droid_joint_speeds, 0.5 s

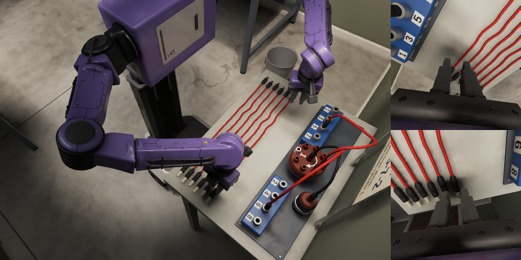R joints 101 49 65 105 59 95 -62, 491 -241 73, 0 -15 -99, 100 -3 0, 21. L joints 93 44 82 101 56 107 -38, 500 178 115, -2 7 -100, -88 -48 -2, 21. Torso joints 786. Base. Camera 645 -455 867, -37 34 -86, 73 69 -4

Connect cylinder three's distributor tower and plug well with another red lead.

[0.05, -0.33, -0.20, -0.08, -0.21, 0.21, 0.05, 0.78, 0.07, -0.04, -0.40, 0.17, -0.36, 0.09, -0.42, 0.78, -0.001, 0.000, 0.000, 0.000]
